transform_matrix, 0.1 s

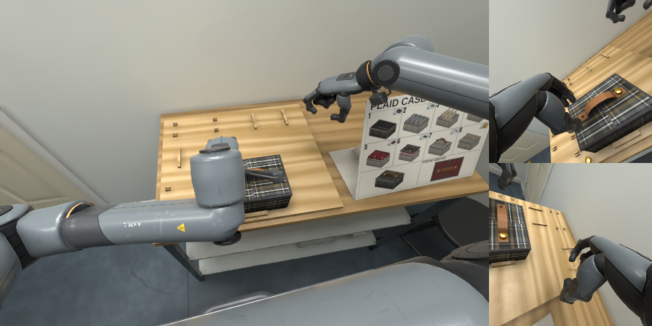R 528 -328 212, 0 0 -100, 76 65 0, 21, tips 17 20 108, 26 72 109, 6 44 74, -13 40 66. L 420 -51 196, 10 -4 -99, -99 8 -11, 35, tips 17 -18 124, 25 -69 125, 6 -69 125, -13 -40 67. Base. Head -13 55. Camera 120 -16 652, 56 -13 -82, -22 -98 0
right matrix: -0.648 0.762 0.003 0.528 0.762 0.648 0.003 -0.328 0.001 0.004 -1.000 0.212; gripper: 0.021; thumb: 0.017 0.020 0.108; index: 0.026 0.072 0.109; middle: 0.006 0.044 0.074; ring: -0.013 0.040 0.066
left matrix: -0.087 -0.991 0.103 0.420 -0.996 0.084 -0.040 -0.051 0.031 -0.106 -0.994 0.196; gripper: 0.035; thumb: 0.017 -0.018 0.124; index: 0.025 -0.069 0.125; middle: 0.006 -0.069 0.125; ring: -0.013 -0.040 0.067
base: 0.000 0.000 0.000
head: -0.222 0.960

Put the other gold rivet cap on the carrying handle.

right matrix: -0.647 0.762 0.003 0.528 0.762 0.647 0.002 -0.328 0.000 0.004 -1.000 0.212; thumb: 0.018 0.020 0.108; index: 0.026 0.073 0.109; middle: 0.006 0.044 0.075
left matrix: -0.034 -0.997 0.064 0.404 -0.999 0.033 -0.017 -0.022 0.015 -0.065 -0.998 0.186; gripper: 0.028; thumb: 0.017 -0.020 0.124; index: 0.026 -0.066 0.125; middle: 0.006 -0.067 0.125; ring: -0.013 -0.040 0.066
head: -0.221 0.960
